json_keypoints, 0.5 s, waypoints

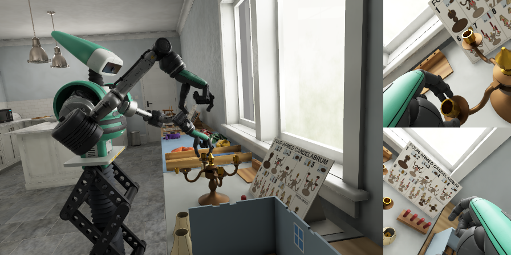R 436 -335 463, -1 0 -100, 98 18 -1, 40, tips 15 9 117, 15 85 118, 6 43 74, -10 40 66, -22 39 59. L 471 94 197, 0 -1 -100, -99 -12 0, 36, tips 15 -22 124, 24 -72 125, 6 -72 125, -10 -40 66, -21 -39 59. Base. Camera 396 -1133 538, 2 99 -16, 100 -3 -8
{"right": {"points": [436.4, -335.1, 583.2, 405.8, -340.2, 463.4, 465.3, -329.4, 463.0], "thumb": [15.0, 8.6, 116.8], "index": [15.2, 85.0, 117.8], "middle": [6.4, 43.1, 73.8], "ring": [-9.8, 39.9, 66.1], "little": [-21.7, 39.0, 59.2]}, "left": {"points": [471.4, 95.0, 317.3, 443.8, 90.5, 197.3, 499.0, 97.1, 197.3], "thumb": [15.3, -21.6, 124.0], "index": [23.8, -72.2, 125.2], "middle": [5.9, -72.3, 125.4], "ring": [-9.7, -40.3, 66.2], "little": [-20.9, -39.1, 59.4]}, "base": [0.0, 0.0, 0.000]}

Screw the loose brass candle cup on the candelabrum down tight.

{"right": {"points": [436.6, -335.4, 583.1, 406.1, -340.5, 463.2, 465.7, -329.7, 462.9], "thumb": [14.9, 8.5, 116.8], "index": [15.2, 84.5, 117.8], "middle": [6.4, 43.6, 73.4], "ring": [-9.8, 40.2, 65.9], "little": [-21.4, 39.0, 58.9]}, "left": {"points": [471.2, 94.0, 317.8, 455.4, 80.9, 197.8, 487.0, 106.2, 197.7], "thumb": [15.4, -28.4, 124.0], "index": [23.8, -63.4, 125.3], "middle": [5.9, -63.5, 125.5], "ring": [-9.7, -40.5, 65.5], "little": [-20.7, -39.1, 59.6]}, "base": [0.1, 0.0, 0.000]}
